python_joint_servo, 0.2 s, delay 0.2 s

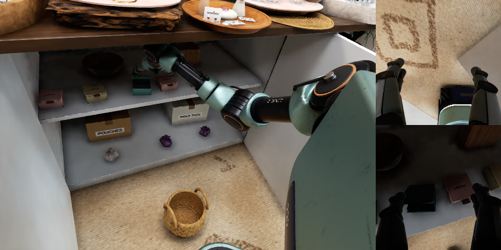R joints 29 37 81 1 -85 137, 600 -615 518, 34 -58 -74, -85 -52 2, 126, tips 0 -75 145, 12 74 147, -12 74 147. L joints 24 0 76 0 -100 90, 544 237 317, 0 0 -100, 0 -100 0, 126, tips 0 75 145, 12 -74 147, -12 -74 147. Torso joints 251. Camera 239 121 977, 18 -73 -66, -93 -34 12
right.servo_j([0.511, 0.644, 1.419, 0.017, -1.482, 2.393])
right.gripper.move(0.126)
right.move_thumb(0.000, -0.075, 0.145)
right.move_index(0.012, 0.074, 0.147)
right.move_middle(-0.012, 0.074, 0.147)
left.servo_j([0.418, 0.000, 1.332, 0.000, -1.751, 1.571])
left.gripper.move(0.126)
left.move_thumb(0.000, 0.075, 0.145)
left.move_index(0.012, -0.074, 0.147)
left.move_middle(-0.012, -0.074, 0.147)
torso.move(0.251)

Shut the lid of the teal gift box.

right.servo_j([0.578, 0.589, 1.347, -0.001, -1.607, 2.356])
right.move_thumb(0.000, -0.075, 0.146)
